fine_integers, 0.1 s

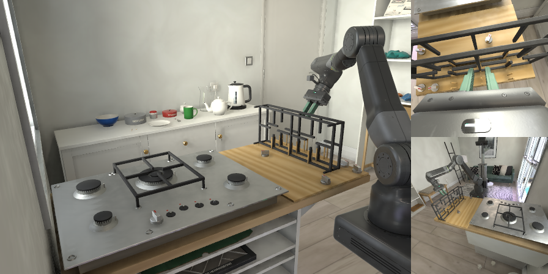R 623 -149 186, -2 61 -79, 100 2 -1, 24. Base. Camera -428 799 519, 88 -37 -30, -40 -92 -4
62349,-14878,18589,-18226,-18473,-6106,2378,0,0,0

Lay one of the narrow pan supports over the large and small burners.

62234,-14718,17467,-17160,-18854,-6175,2378,5,-4,-1
